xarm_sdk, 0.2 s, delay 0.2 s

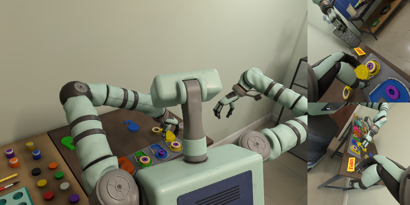R 421 -364 122, 0 0 -100, 26 97 0, 30, tips 12 18 105, 18 61 105, 3 60 106. L 441 -109 64, 1 1 -100, -18 98 0, 44, tips 12 -11 104, 18 -66 105, 3 -69 105. Base. Camera -262 341 689, 78 -40 -49, -43 -90 6
right.set_servo_cartesian([421.3, -364.4, 122.2, 179.9, -0.1, 165.2])
right.set_gripper_position(318)
right.move_thumb(12.1, 17.8, 104.6)
right.move_index(18.0, 60.6, 105.3)
right.move_middle(3.1, 60.5, 105.7)
left.set_servo_cartesian([440.7, -109.1, 64.2, 179.8, 0.4, -169.8])
left.set_gripper_position(465)
left.move_thumb(12.3, -10.6, 104.5)
left.move_index(18.1, -66.1, 105.4)
left.move_middle(3.5, -68.6, 105.1)
base.move(0.0, 0.0, 0.0)

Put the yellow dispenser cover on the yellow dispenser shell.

right.set_servo_cartesian([421.8, -364.1, 121.9, 179.9, -0.1, 165.2])
right.set_gripper_position(319)
right.move_thumb(12.2, 17.1, 104.6)
right.move_index(18.1, 60.8, 105.3)
right.move_middle(3.9, 61.2, 105.7)
left.set_servo_cartesian([420.1, -131.3, 48.6, 179.8, 0.0, -168.0])
left.set_gripper_position(308)
left.move_thumb(13.4, -27.0, 101.5)
left.move_index(17.0, -56.3, 103.3)
left.move_middle(3.7, -61.5, 104.0)
base.move(-0.1, 0.0, 0.0)
